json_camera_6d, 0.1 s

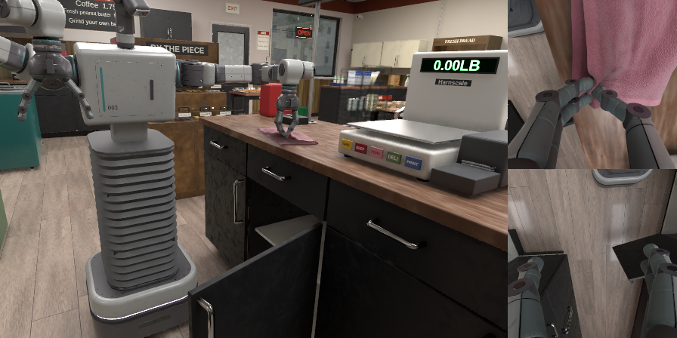R -504 -141 833, -3 96 29, 87 -12 49, 126, tips 0 -75 146, 12 74 147, -12 74 147. L 128 -147 1286, -3 96 29, 95 -6 30, 0, tips 0 9 147, 12 -7 147, -12 -7 148. Camera 1185, 3 -96 -30
{"right": {"position": [-0.504, -0.141, 0.833], "rotation": [-0.501, -0.271, 0.822, 0.865, -0.121, 0.487], "gripper": 0.126, "thumb": [0.000, -0.075, 0.146], "index": [0.012, 0.074, 0.147], "middle": [-0.012, 0.074, 0.147]}, "left": {"position": [0.128, -0.147, 1.286], "rotation": [-0.309, -0.289, 0.906, 0.951, -0.061, 0.305], "gripper": 0.000, "thumb": [0.000, 0.009, 0.147], "index": [0.012, -0.007, 0.147], "middle": [-0.012, -0.007, 0.148]}}

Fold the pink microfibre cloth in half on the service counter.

{"right": {"position": [-0.504, -0.141, 0.833], "rotation": [-0.501, -0.271, 0.822, 0.865, -0.121, 0.487], "gripper": 0.126, "thumb": [0.000, -0.075, 0.146], "index": [0.012, 0.074, 0.147], "middle": [-0.012, 0.074, 0.147]}, "left": {"position": [0.118, -0.144, 1.279], "rotation": [-0.309, -0.290, 0.906, 0.950, -0.061, 0.305], "gripper": 0.000, "thumb": [0.000, -0.004, 0.141], "index": [0.012, 0.003, 0.143], "middle": [-0.012, 0.003, 0.143]}}
